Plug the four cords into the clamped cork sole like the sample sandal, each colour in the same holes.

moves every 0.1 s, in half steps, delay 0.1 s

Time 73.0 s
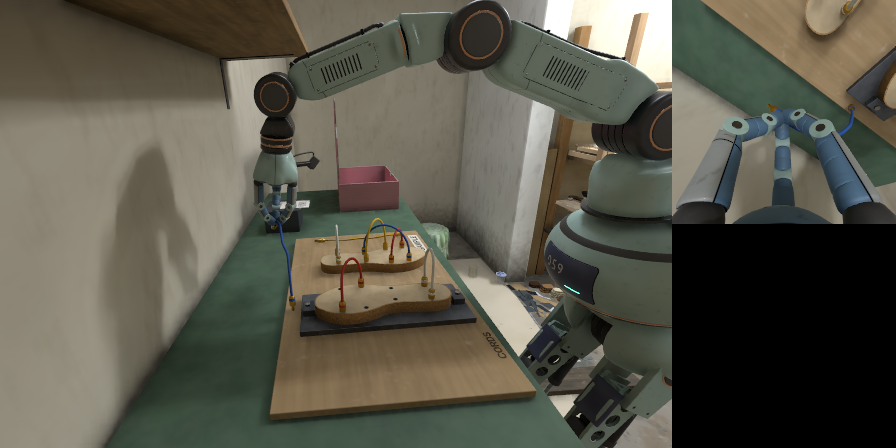C521 R464558417486599507509509401000t500492645i506501648m494501648e558480410

R536496433449496486500
R545506444448492484500
R552514455448488482500
R561520463448488482500
R569530468448490480500
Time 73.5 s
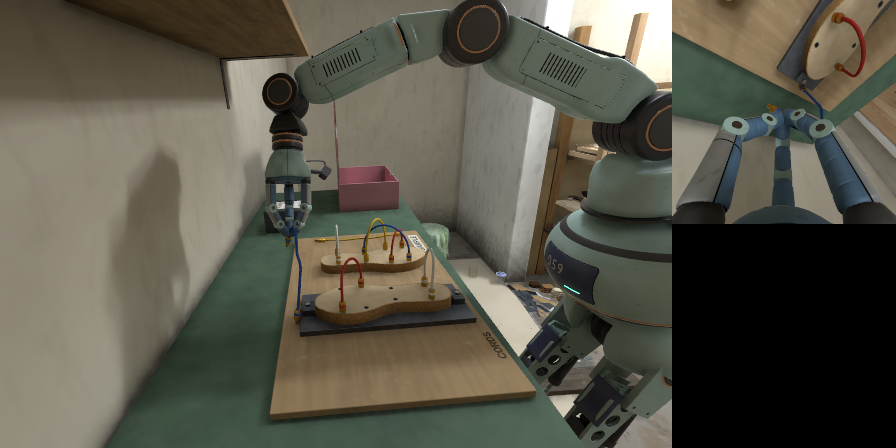C521 R477559398500590456513457411000t500492645i506501648m494501648e560477417

R574538473454492480500
R570550480470496479500
R559556487486498479500
R541550492495498484500
R524538496497498488500
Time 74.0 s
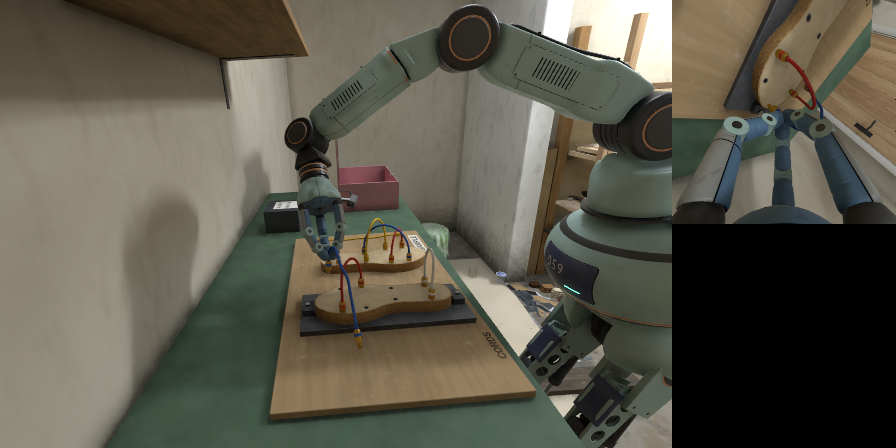C521 R493571392516575436507435425000t500492645i506501648m494501648e558480420

R512520499
R506512499
hold
hold
hold
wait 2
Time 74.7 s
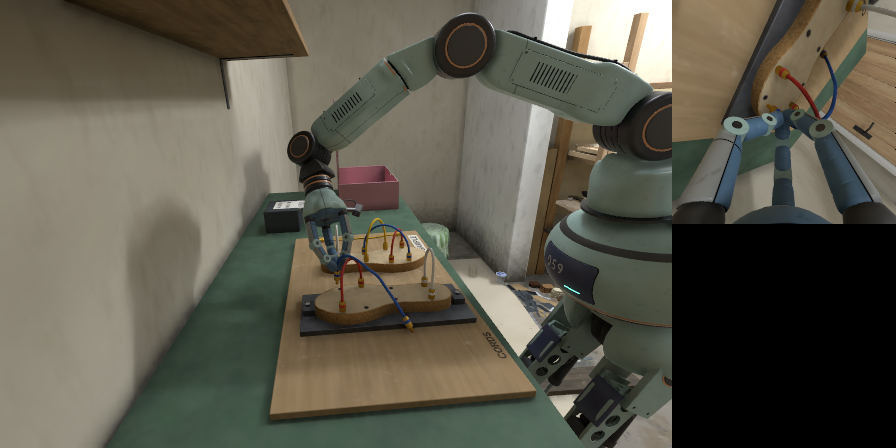C521 R495574392518575436506434425000t500492645i506501648m494501648e558482420

R502506502497500490500
R502512502493500485500
R500516502493500489500
R500512502
R502510500
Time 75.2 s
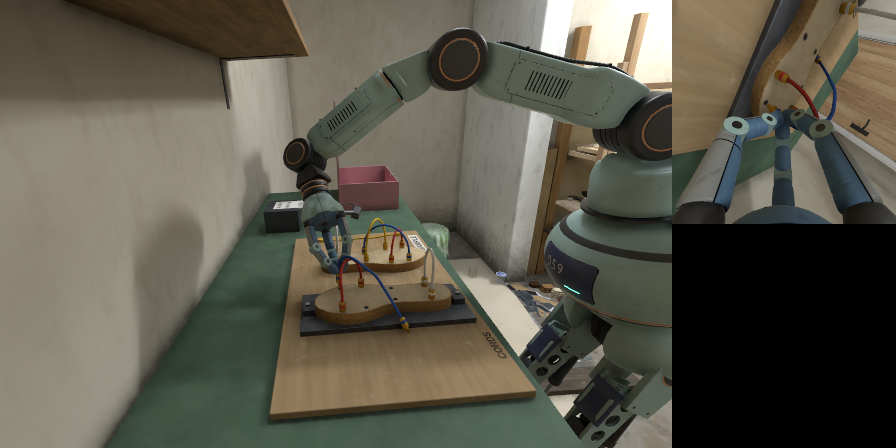C521 R495576392524570433501431428000t500492645i506501648m494501648e555488422

R502510500
hold
hold
hold
R500502498
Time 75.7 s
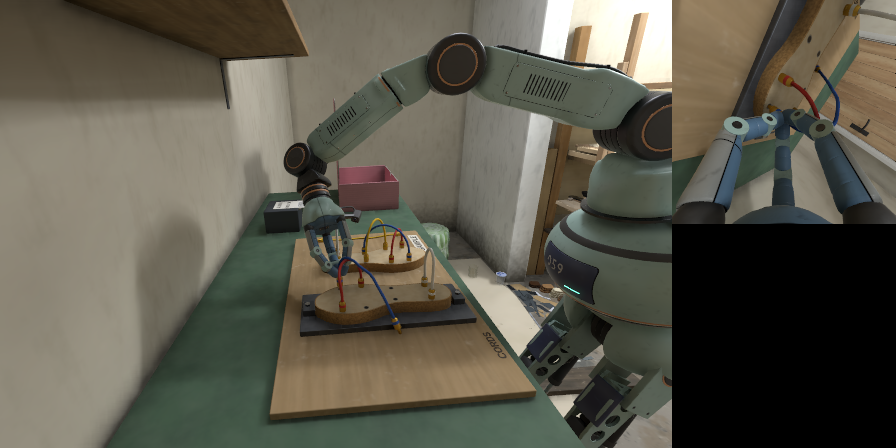C521 R496577393524570433501431428000t500492645i506501648m494501648e555489422

hold
hold
Rt500510495i478490485m521490486
Rt500506497i483493490m515493491
R500502500502500500500
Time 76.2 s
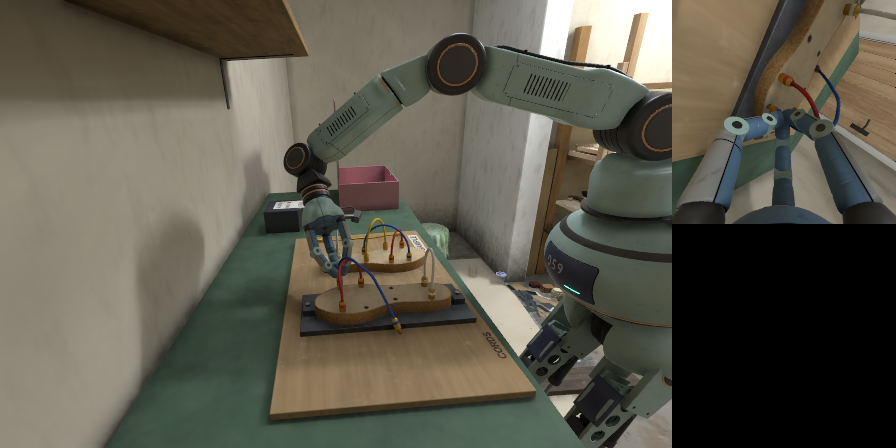C521 R496577392524570433501431428000t500492645i506501648m494501648e555489422

R500506500510500503500t500507496i482492489m516493490
R500512498517500507500t500508496i481491488m517492489
R500514498517500507500t500509496i480491487m518491488
R500516500512500503500t500509495i479490486m520490487
R500520500506500501500t500510495i478489485m521489486
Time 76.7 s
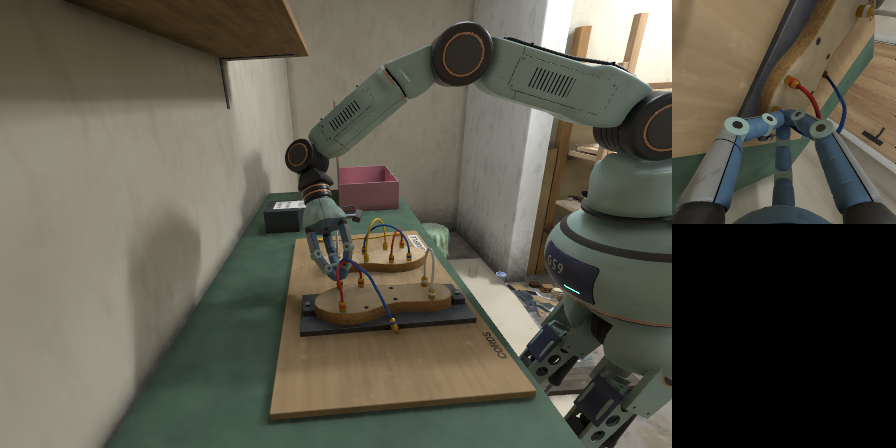C521 R495579393521578441503439421000t500493645i506502648m494502648e556485419

R500520500t500511494i477488484m522489485
R502518500t500508495i479489486m519490487
R502516498t500503498i485492491m514492492
R502506496t500501500i488493493m511493494
R502496496
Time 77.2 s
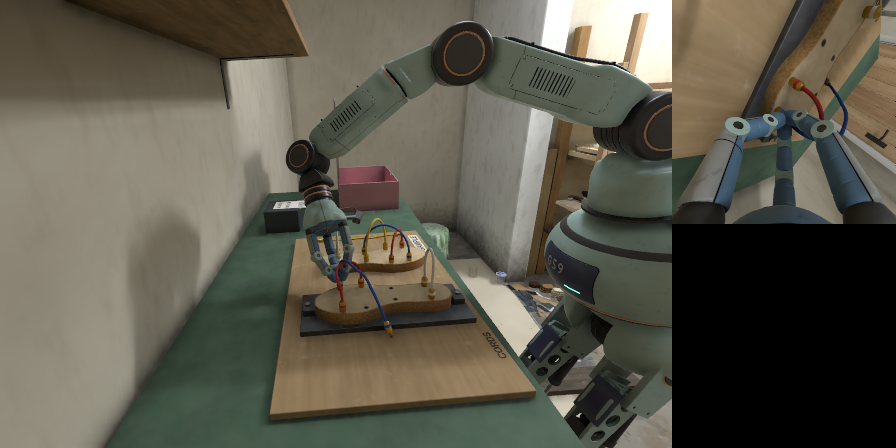C521 R495580393520578441503440420000t500493645i506503649m494504648e556485419

R502494496t500502499i487493493
R500496498t500504498i486493492m512493493
Rt500505497i485493491m514493492
Rt500506497i484493490m515493491
Rt500507496i482492489m516492490
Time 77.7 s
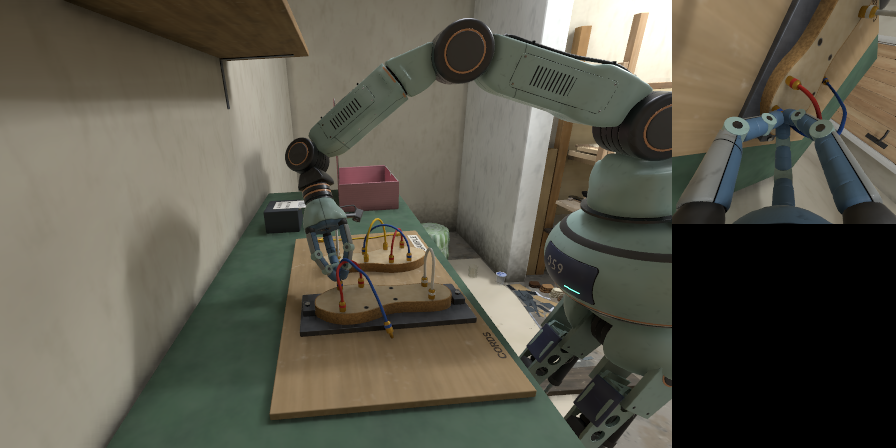C521 R495579392521579442503440420000t500492645i506501649m494502648e556484419

Rt500508496i481491488m517492489
Rt500509495i480491487m518491488
Ri479490486m519491487
Rt500509495
R500502500t500503497i488495491m511496491
Rt500491500i504505497m495505497
R500498502t500483501i516511498m485511498
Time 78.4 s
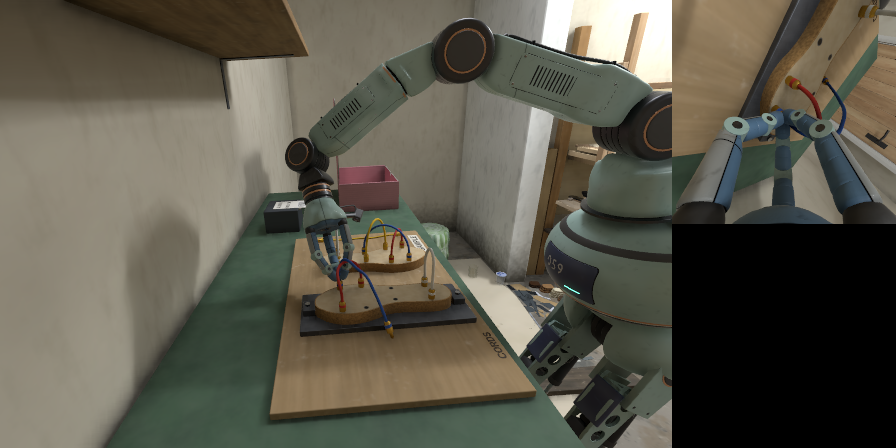C521 R496579392521579442503440420000t500491645i506501648m493502647e556484419

R501492506500502500500t500483502i517512499m483512500
R501486510498508500500i516512500m485510501
R501484514496516500500i512509500m493504501
R502480520492530499500i509506500m498501500
R504476522488544499500
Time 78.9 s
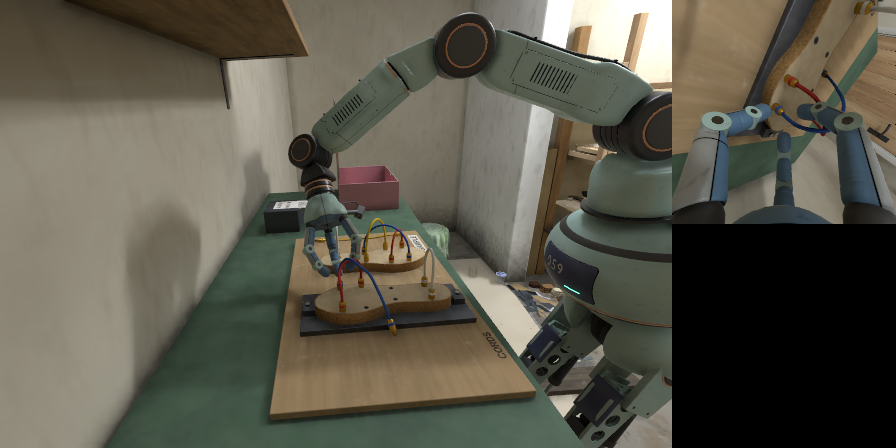C521 R495576395515577438496438421039t500474646i525515646m476514646e559479422

R508476517488554497500i500500501
R509478511488560495500i496497500
R510480505489562493500i495497500
R512480499493562493500i496497500m501500500
R515480493499564490500
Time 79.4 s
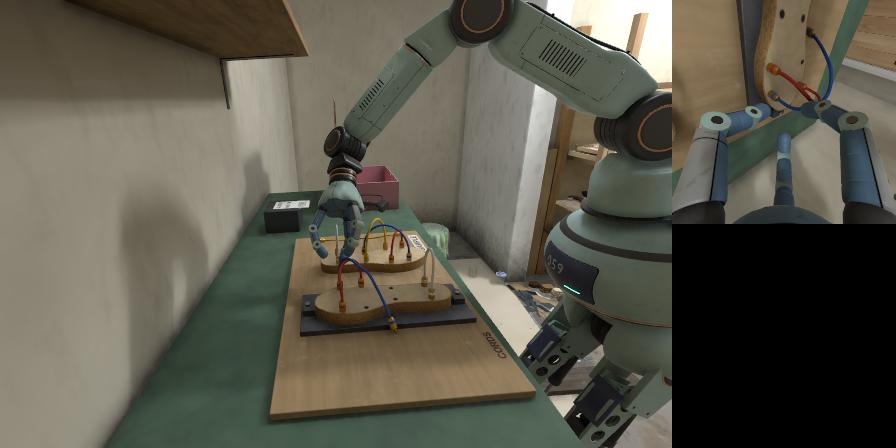C521 R496570397482570431455432442039t500474646i525514646m476514646e570463424

R517482486505564488500
R520484480511564489500
R522484474515560489500
R523484468519560488500
R523486464523558490500
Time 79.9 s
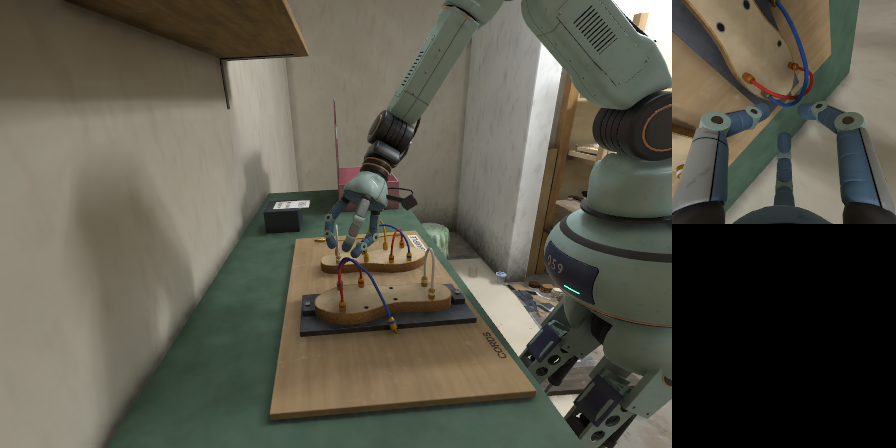C521 R500565393454578457424441475037t500474646i523513646m477514646e584446412

R522488458523556492500
R526492454524554494500
R527496447520556494500
R527500443516560495500
R525506442509562493500
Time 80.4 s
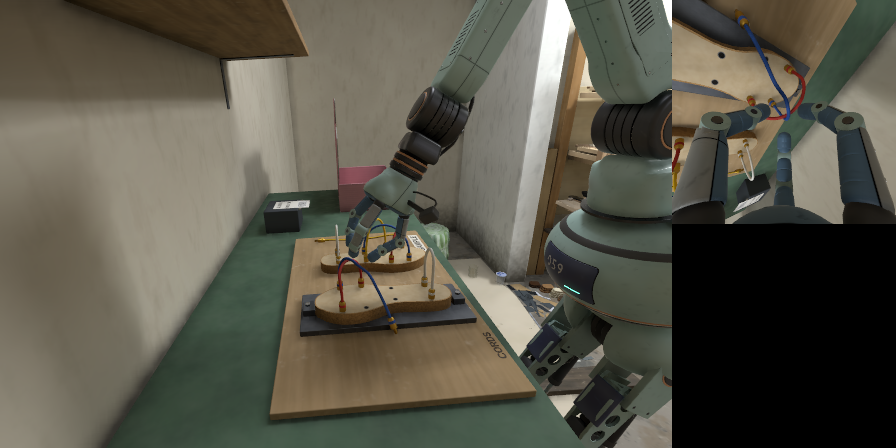C521 R507563381448585499415448509037t500474646i523513646m477514646e592442396

R525512440503562490500
R525520444495560484500
R523526446488558483500
R522532456488550481500
R519536464488540481500
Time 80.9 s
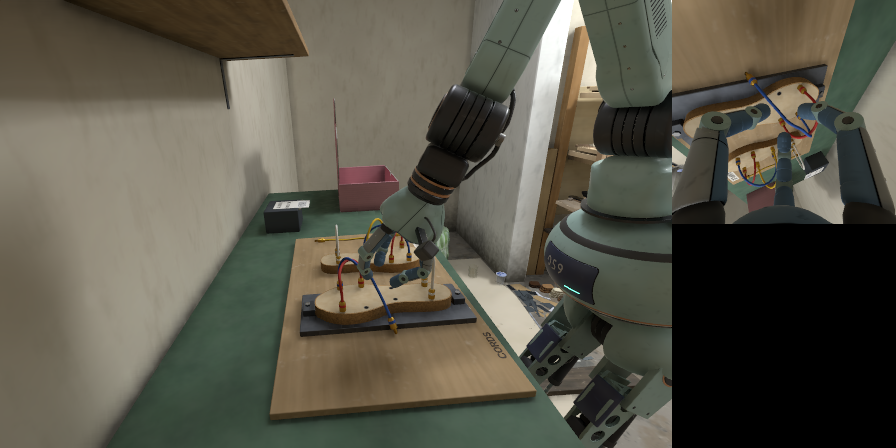C521 R514568366466592522428460556037t500474646i523513646m477514646e587449383

R514530477493526487500
R509522487495516490500
R506512495
hold
R500500502500500500500
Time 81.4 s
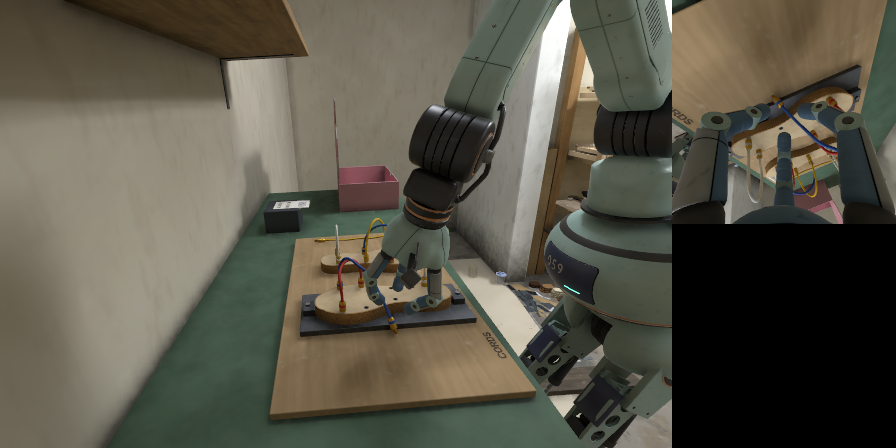C521 R517574361480595522436470571037t500474646i523513646m477514646e583453380

hold
R500500500
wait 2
R500526518496502496500t500504500i496498500m503497500
R499548534493504495500
R497548530t500504500i496498500m504498500
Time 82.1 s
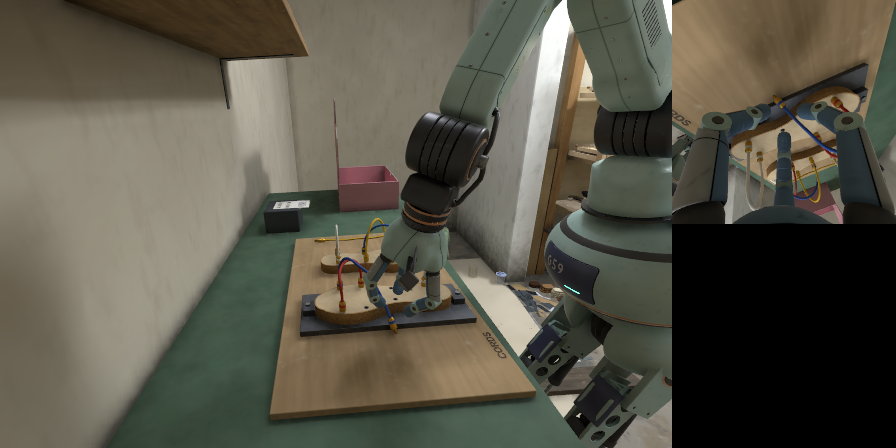C521 R517579365482596520436473572032t500476646i521512646m479512646e580455381

R495538514t500504500i496498500m504498500
R496528504t500504500i496498500m504498500
R496518502t500504500i496498500m504498500
R496510502t500504500i496498500m504498500
R498504502t500504500i496498500m504498500
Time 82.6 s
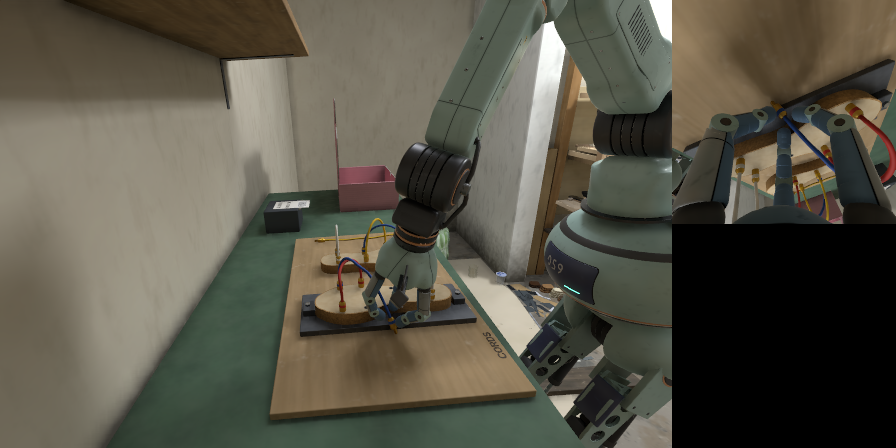C521 R516586367483596520436473572020t500482646i516509646m484509646e577459381

R500502500t500504500i496498500m504498500
Rt500502500i496497500m504497500
Rt500499500i496497500m504497500
Ri496497500m504497500
R498496502i495497500m504498500
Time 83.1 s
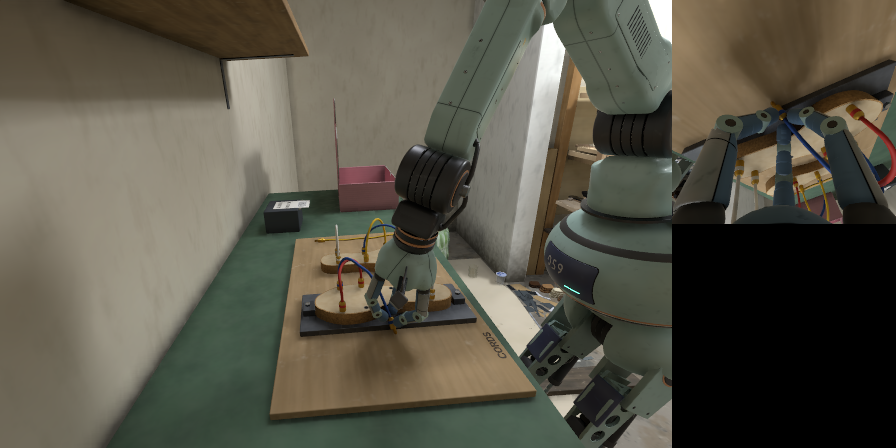C521 R516587367482596520436473572011t500484647i510506647m490506647e577459381

R498492502i495497500m505498500
R496484504i495497500m505498500
R493478507i494497499m506497499
R493478507i492497499m507497499
R494484505i491496498m508497498
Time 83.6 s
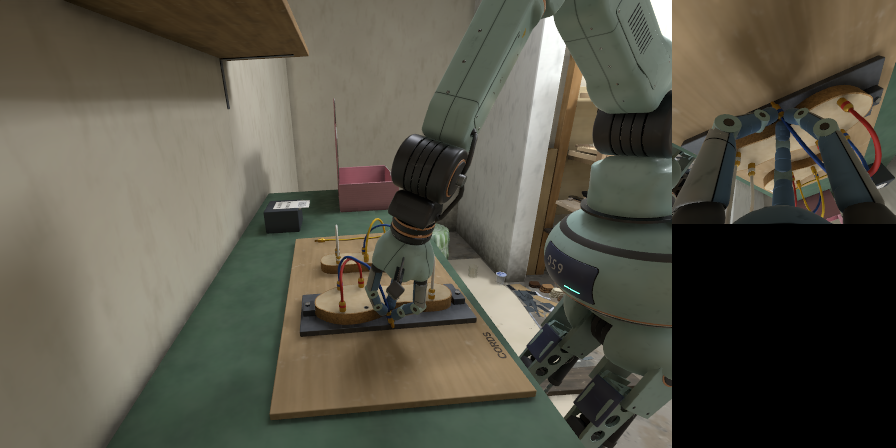C521 R515582369482596520436473572007t500483646i508503649m491503649e578457383

R496490502t500502500i493498497m507498497
R498494500t500508497i486494491m515495491
Rt500505500i493499497m507500497
R500500500t500504501i494500498
Rt500502501
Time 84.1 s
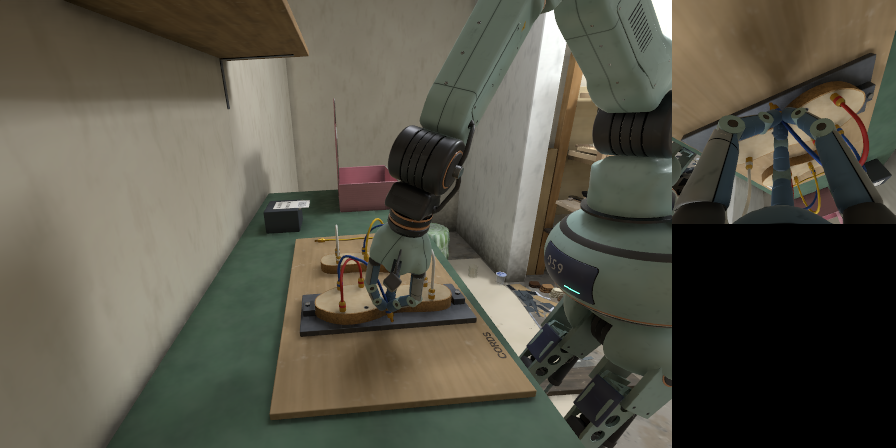C521 R514581369482596520437473572003t500489646i508501649m491501649e579456383

Rt500504501
Rt500505500
Rt500505500
Rt500506499m506499497
Rt500507499
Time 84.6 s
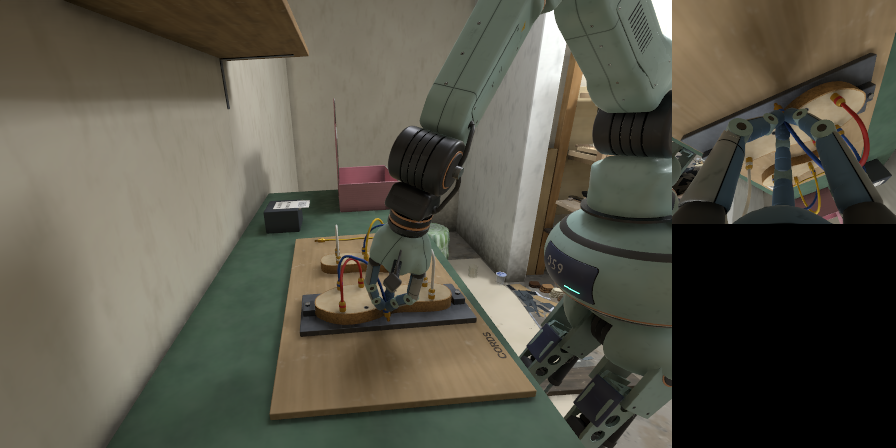C521 R514581369482596520436473572002t500493648i508504650m491504650e579456383

Rt500505497i489494494m511495494
Rt500510494i481489488m519490489
Rt500516490i474484482m526486483
Rt500518489i472484480m528485481
R500496502500500502500t500516490i476486483m525487483
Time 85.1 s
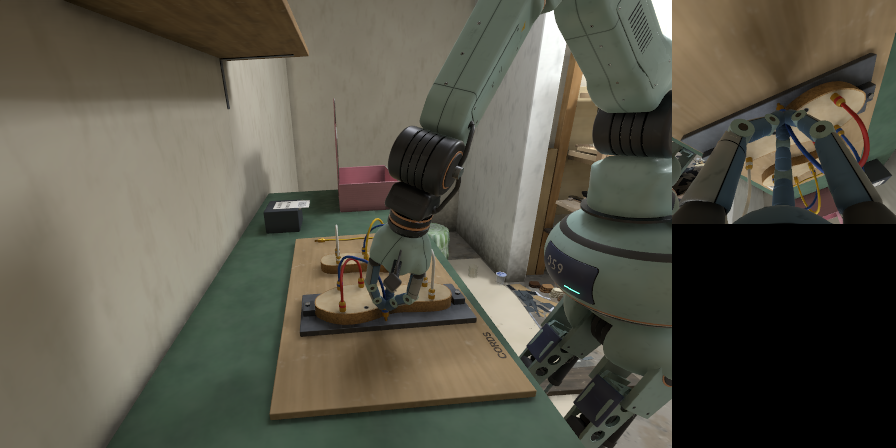C521 R514581369482596520436473572000t500494647i505503649m491503649e579456383

R505480506505496506500t500513493i481489487m521489487
R509466513509494513500t500510495i485492491m517492491
R518462526514490521500
R523468536516488523500
R525476534514488521500
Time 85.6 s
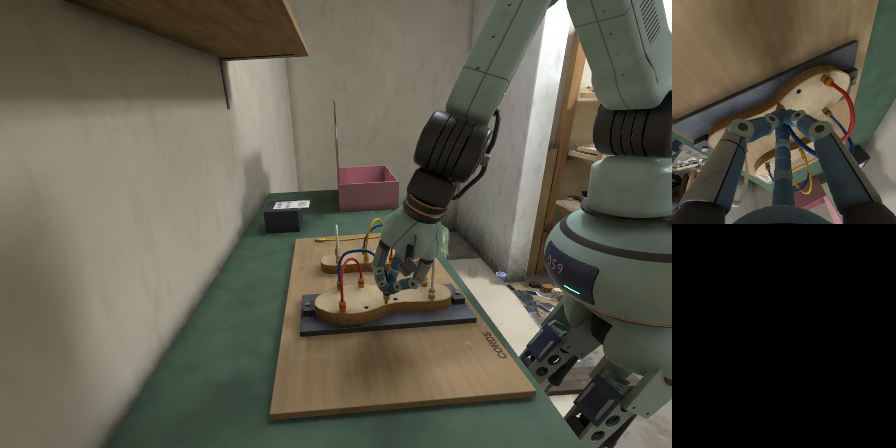C521 R517573374468591527436458565000t500493648i506502649m491503649e586449385

R523488528510488517500
R520498518507488511500
R513504509505492506500
R506506503502496502500
R502504500502498500500
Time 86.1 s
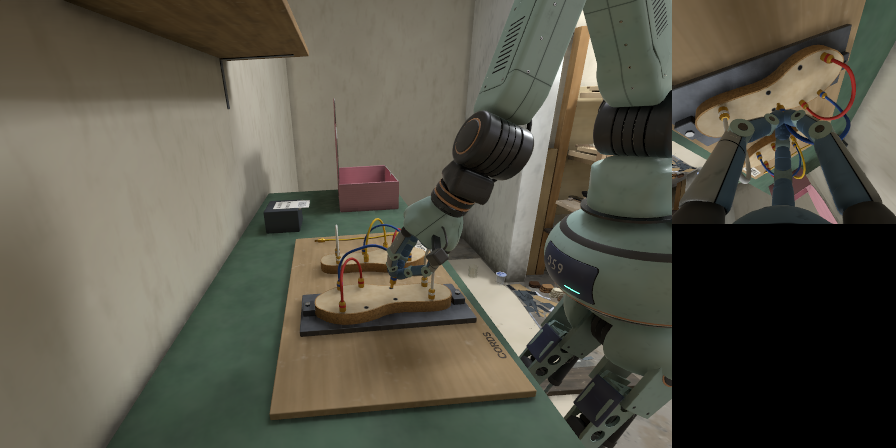C521 R522572379458586528435449557000t500493648i506502649m491503649e590446386

R502502500
hold
hold
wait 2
R498504498495500490500
R495508494492500481500
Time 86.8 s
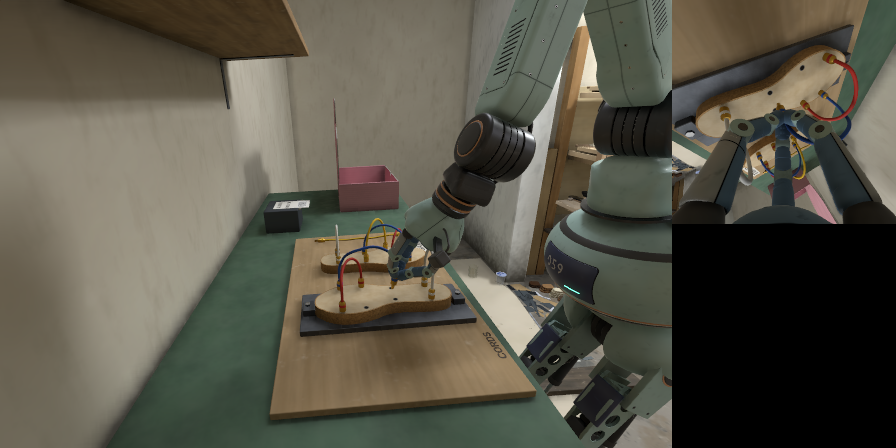C521 R522573378460587528434452557000t500493648i506502649m491503649e589446386

R491510491490500477500
R493510491490500477500
R495508494493500485500
R498510498
R500512500
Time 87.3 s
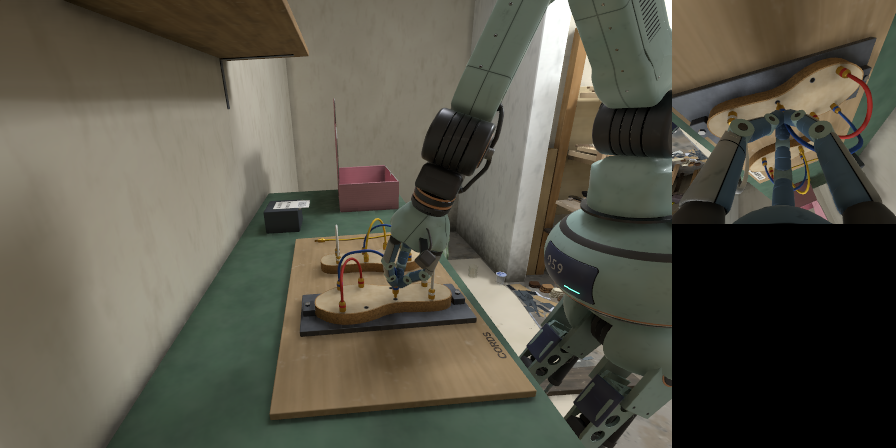C521 R521576377474594522427466560000t500493648i506502649m491503649e586448387

R500512500
R500512500
R500516500t500511494i483491489m518491489
R500518500t500508496i487493493m514494493
R500520500
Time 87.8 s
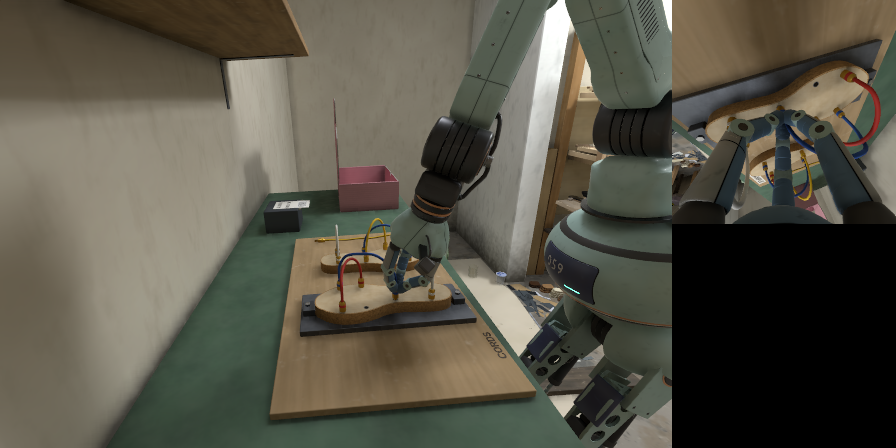C521 R521578377473594522428466560000t500493647i506503649m491503649e584450387

R502524502
R502528502
hold
hold
R498508502
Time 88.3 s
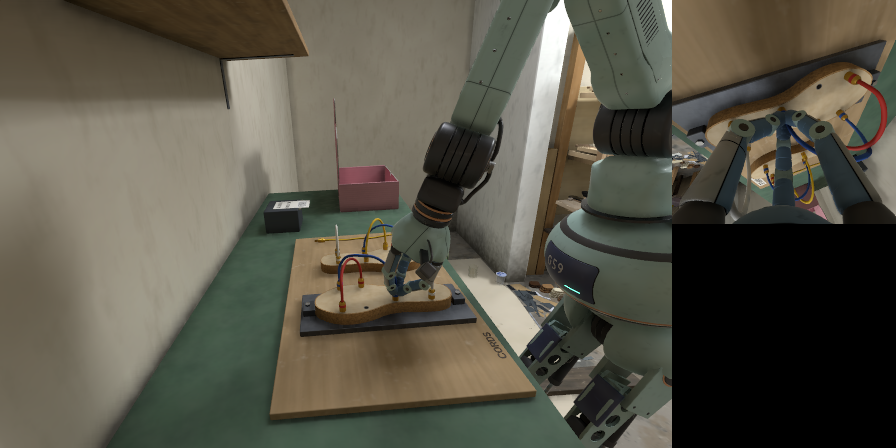C521 R521579376473594522428465560000t500495647i506504649m491504649e584450386

R498500502
R498498502i487492492
R500498500m515493492
R500498500t500508496i485492491m516492491
Rt500509495i484491490m517491490
Rt500510495i483491489m518491489
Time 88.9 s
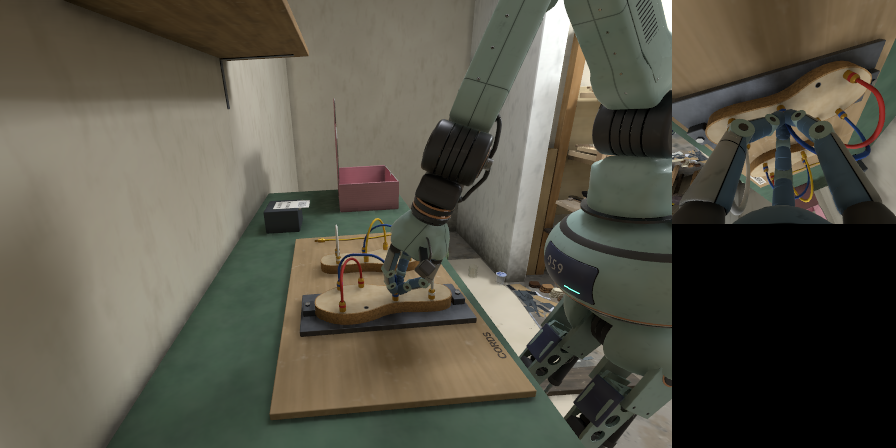C521 R521579377474594522427466560000t500494647i506503649m491504649e584450387

Rt500509495i484491490m517492490
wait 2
R500502500t500506496i487493491m514493491
R500504500t500496498i499500495m503500495
R500498500500498500500t500484500i512508497m490507497
R500492500502496502500t500480500i517510498m486510498
R502482500504492504500i516511499m485510499
R502474502506486503500t500492500i510506500m491506500
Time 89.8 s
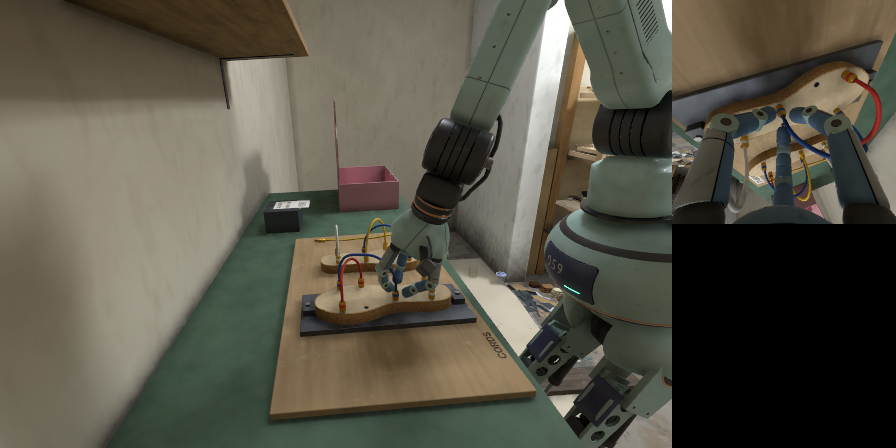C521 R521578377472594522426465558025t500478646i517510646m483510646e585449387

R501458506512474505500i504502500
R499446512519460506500
R498444518525452506500m501500500
R496448522531448507500
R494454525535448507500
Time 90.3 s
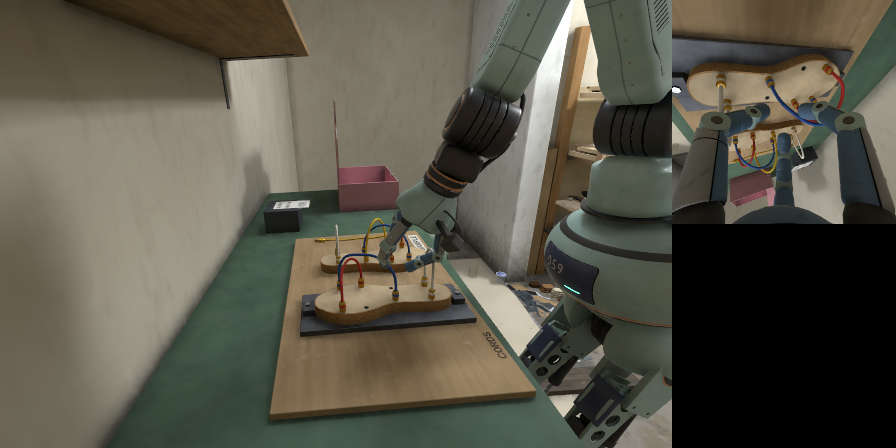C521 R520565380460588526415454524038t500473646i524513646m477514646e593443390

R494458529537448505500
R493464533538448503500
R493470537538450503500
R494474541540450500500
R492476543542452500500
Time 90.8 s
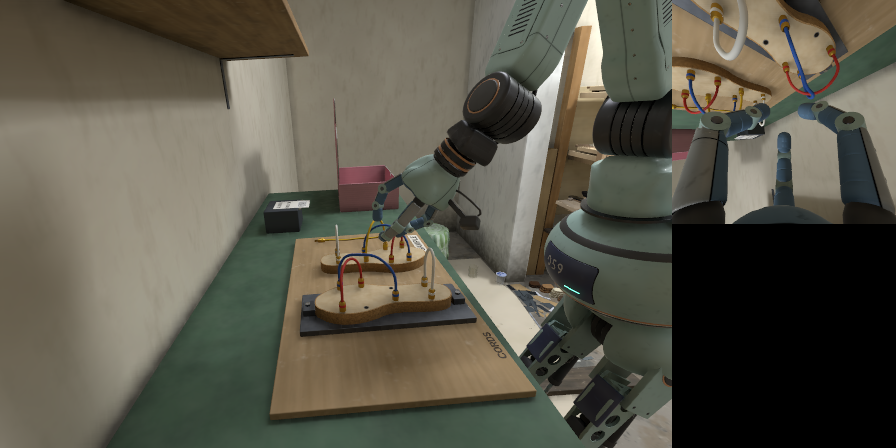C521 R518554389442576530419453464037t500473646i524513646m477514646e600437394

R492478549544454500500
R493482553544454498500
R491486557544456496500
R491490563546458496500
R492494569546460494500
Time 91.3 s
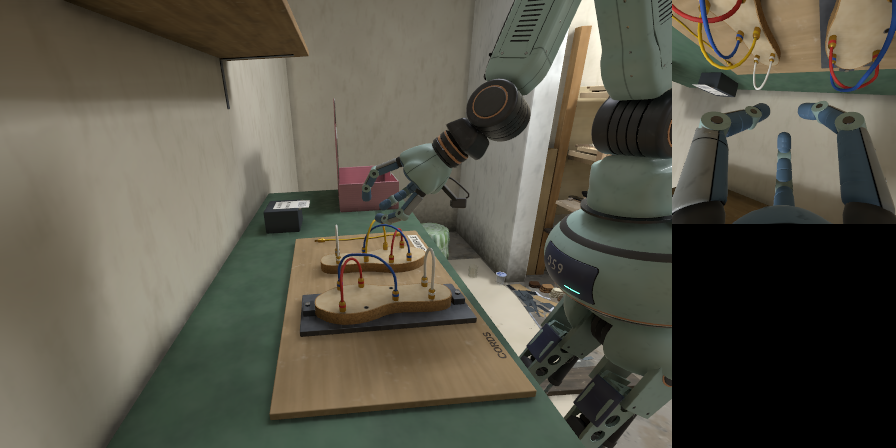C521 R516549405429563532448484416037t500473646i524513646m477514646e603435400

R490498571543462492500
R489502575545462490500
R489508577545462488500
R489514577543464488500
R489520575543464486500
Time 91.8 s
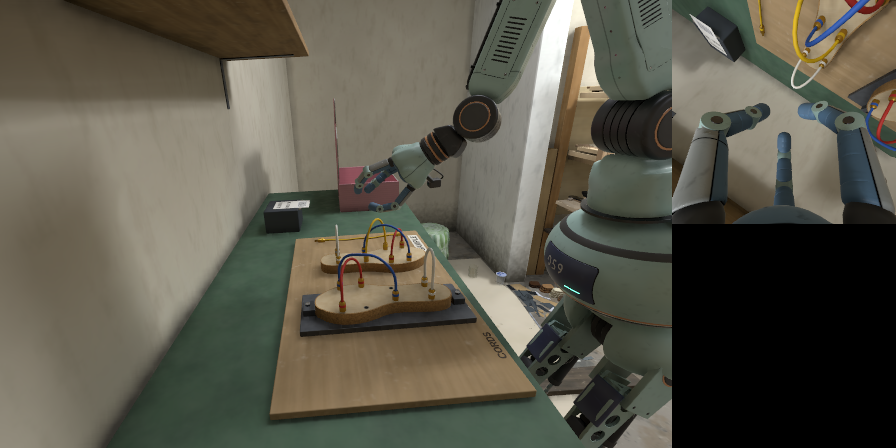C521 R513550426424558530482526405037t500473646i524513646m477514646e600436408

R488524573543462484500
R486528573543460484500
R484532570541460484500
R484538564539460485500
R483540560539458485500
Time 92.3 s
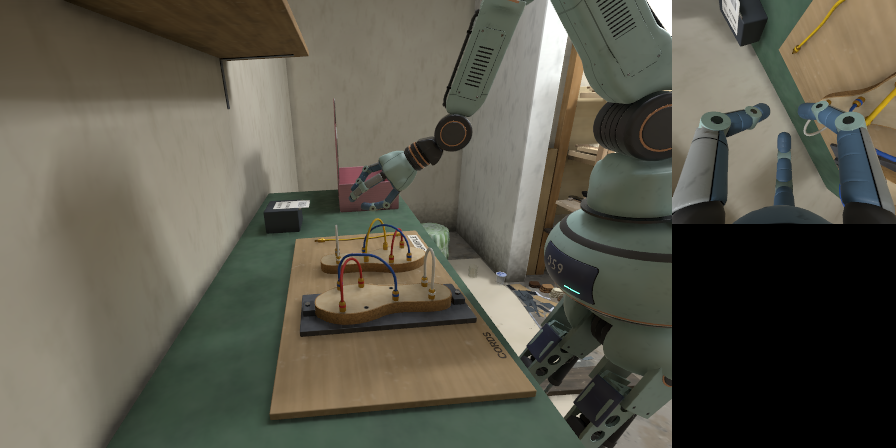C521 R509559446423559524522560423037t500473646i524513646m477514646e591442419

R483544558539456487500
R481548554537454487500
R476552550535454487500
R472556547535452489500
R471560541533452491500
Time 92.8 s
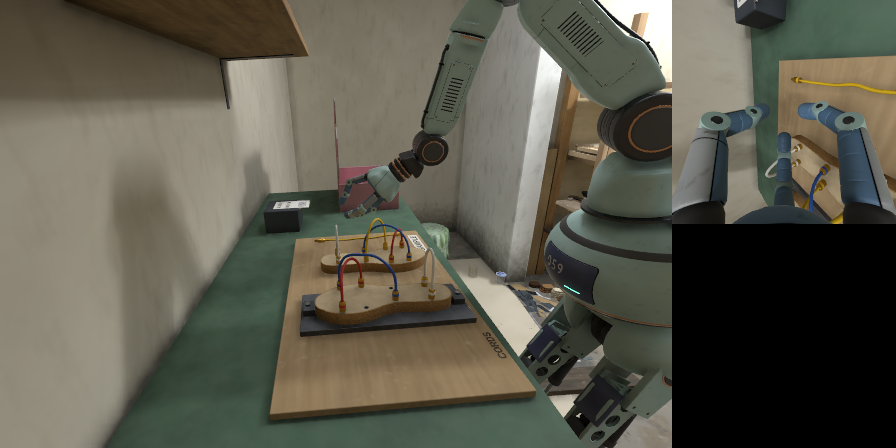C521 R503572460423563511556575466037t500473646i524513646m477514646e581453434

R473556531530456493500
R474548522524464496500
R479536514516476499500
R487524507510484499500
R492510503
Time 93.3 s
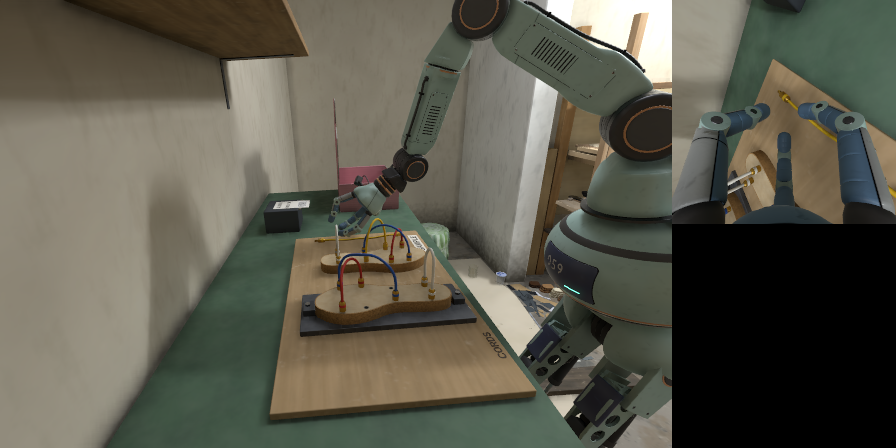C521 R498584466424564501564576498037t500473646i524513646m477514646e575463442

hold
hold
hold
hold
R490514501500498500500t500505500i496498500m503498500
R478528502
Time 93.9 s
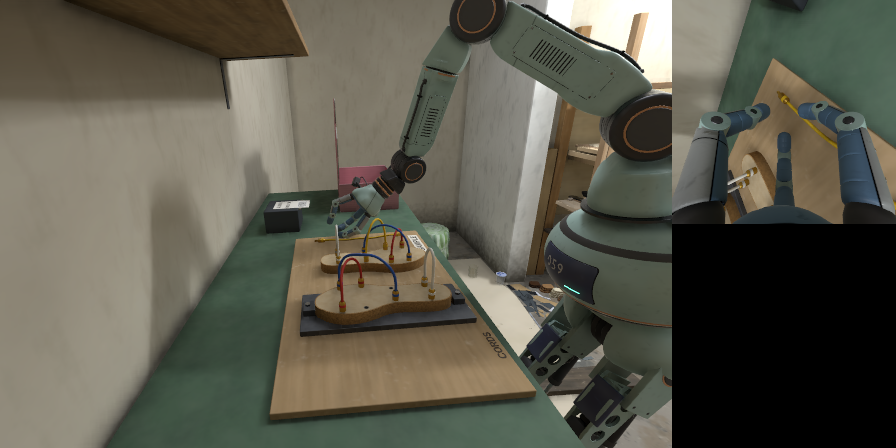C521 R497585466424565500565576500037t500473646i523513646m477514646e574465443

R472530500m503498500
R472524500t500505500i496498500m504498500
R480518500t500505500i496498500m503498500
R486514499m504498500
R492510501t500505500i496499500m503498500
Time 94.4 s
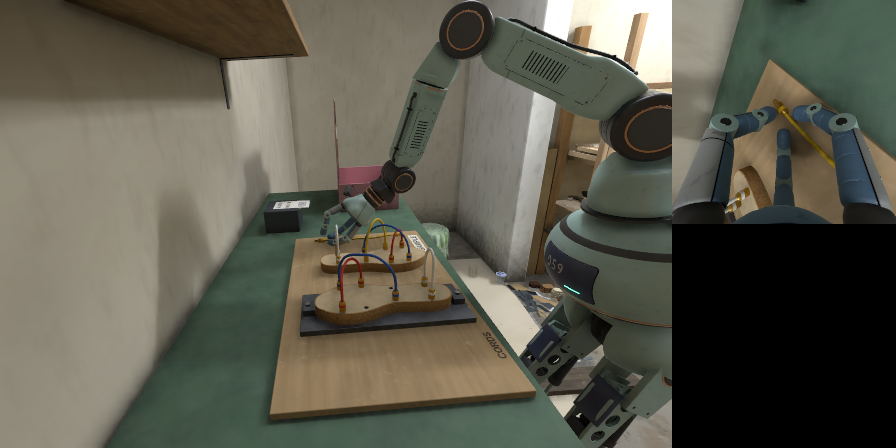C521 R490591466424564500564576500022t500482646i517509646m483509646e570472444

R496510500t500505500i497500501m503499501
Ri497500501m503500501
R498508500t500505500i497501501m503501501
R498508500t500505500i496501501m504501501
Rt500505500i496501501m504501501
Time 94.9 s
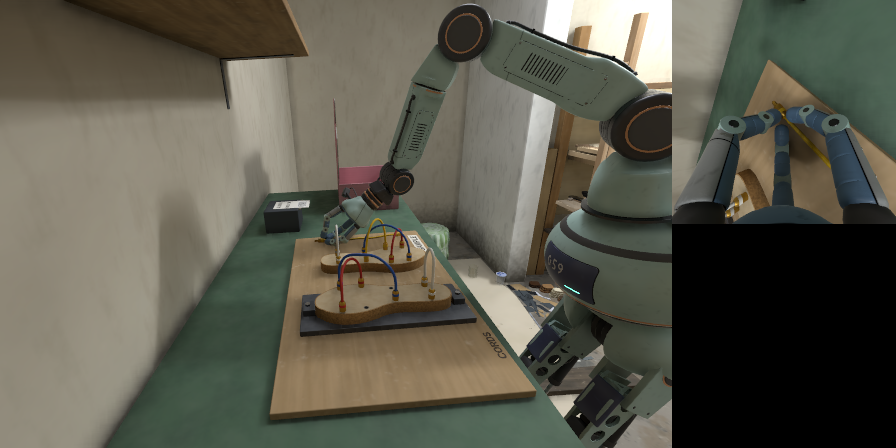C521 R489592466423564500564577501008t500489647i512504645m488504646e569473444

R498500500t500503500i496501501m504501501
R500494500t500499500i496501501m505501501
R500484500i495500500m505499500
R500476500i495498500m505498500
R500476500i494497499m506497499
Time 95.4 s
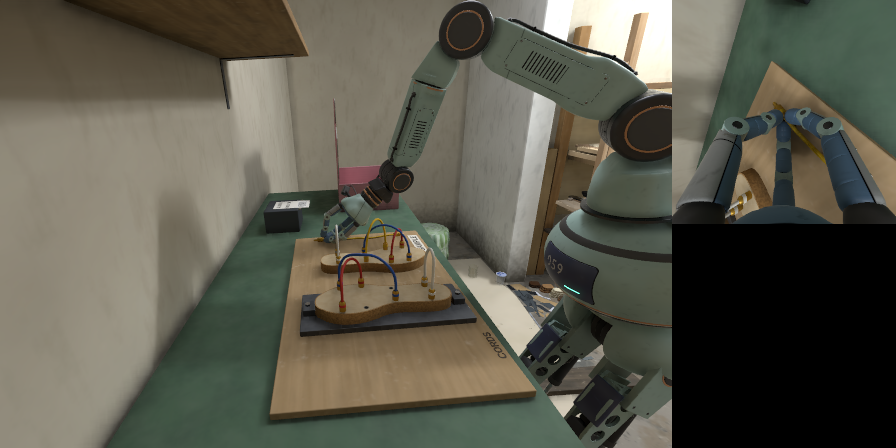C521 R489589466424565500565576500004t500489647i509504648m491504648e570471443

R500482500i493497499m507497499
R500488500i492497498m508496498
Rt500502499i494499497m506498497
Rt500507497i488495493m512495493
Rt500512494i481492488m519491488
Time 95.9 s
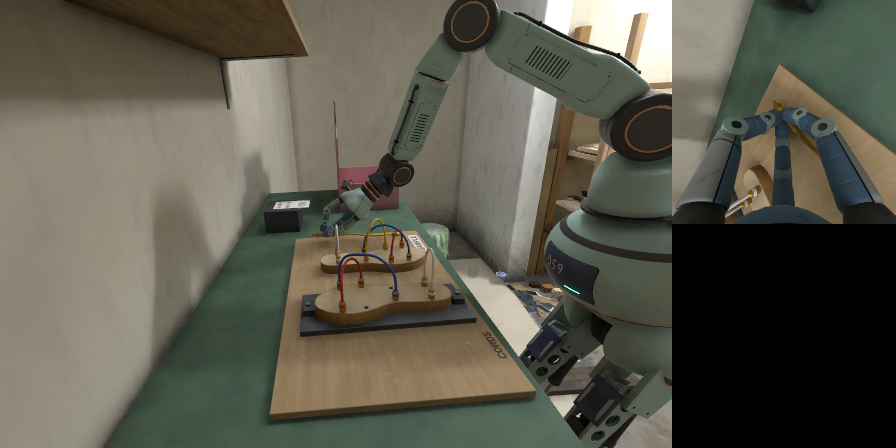C521 R489586466424565500565576500001t500491646i508502648m492502649e571469443

Rt500516491i475488482m525488482
Rt500515491i475488482m525488482
hold
Rt500514492
R502486498500498502500
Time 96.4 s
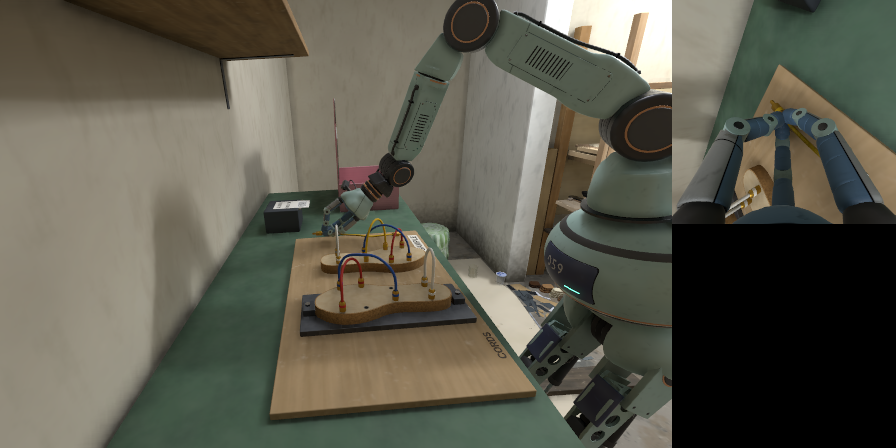C521 R489586466424565500565576500000t500493645i507501648m493501648e571469443

R503466494
R511442487502500504500
R522424480
R534418471502506498500
R545418464501516488500
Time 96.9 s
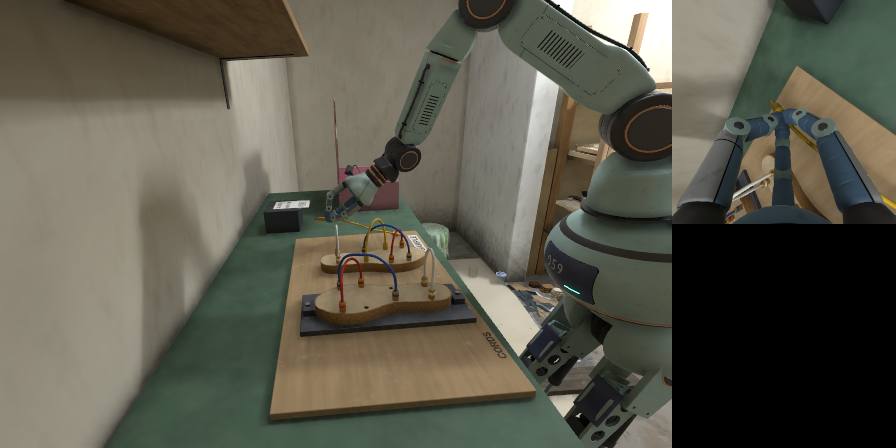C521 R493572463422563501563578501000t500493645i507501648m493501648e577460439

R554426457498522482500
R562434450498526478500
R565440444494528472500
R567450438489530471500
R565460438489530471500
